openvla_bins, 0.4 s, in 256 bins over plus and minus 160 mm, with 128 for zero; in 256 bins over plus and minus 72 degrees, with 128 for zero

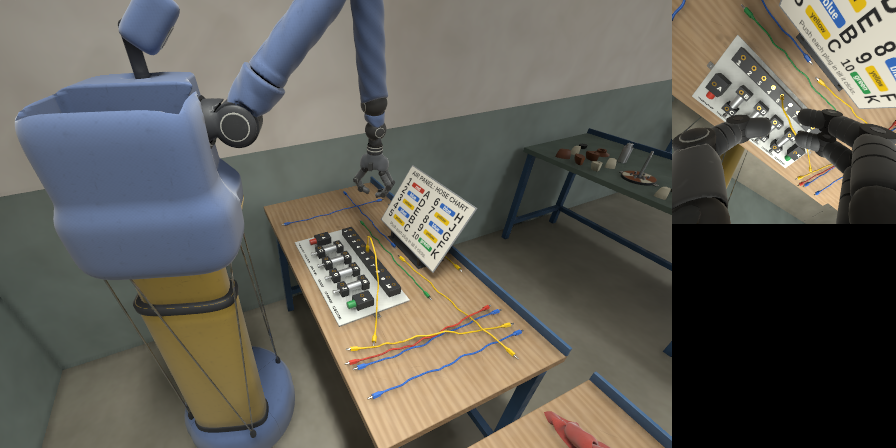R 150 -122 1355, 2 83 56, 91 22 -36, 29, tips 0 -27 159, 15 25 160, -15 25 160. Base. Camera 1847, -2 -82 -57

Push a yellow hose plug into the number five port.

129 159 148 115 128 128 33 128 132 127 128 124 126 128 124 126 128 128 128
